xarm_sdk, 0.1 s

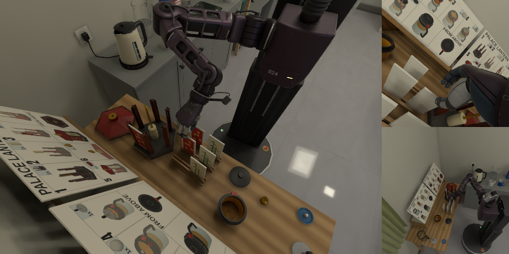R 472 -218 193, 15 -3 -99, 97 -20 15, 29, tips 13 18 104, 20 60 105, 5 60 105, -8 34 55, -18 32 50. Base. Camera 758 -68 732, -48 -24 -84, -45 89 1
arm.set_servo_cartesian([471.6, -218.2, 193.1, 171.4, 0.2, 78.3])
arm.set_gripper_position(308)
arm.move_thumb(12.8, 18.2, 104.2)
arm.move_index(20.0, 60.0, 105.1)
arm.move_middle(5.2, 60.0, 105.3)
arm.move_ring(-7.9, 34.0, 55.3)
arm.move_little(-17.8, 32.5, 49.9)
base.move(0.0, 0.0, 0.0)

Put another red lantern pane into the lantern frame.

arm.set_servo_cartesian([471.4, -218.6, 190.0, 171.5, 0.1, 78.3])
arm.set_gripper_position(286)
arm.move_thumb(12.8, 20.2, 104.2)
arm.move_index(20.0, 58.0, 105.1)
arm.move_middle(5.2, 57.5, 105.3)
arm.move_ring(-7.9, 34.1, 54.8)
arm.move_little(-17.6, 32.5, 50.0)
base.move(-0.1, -0.1, 0.0)
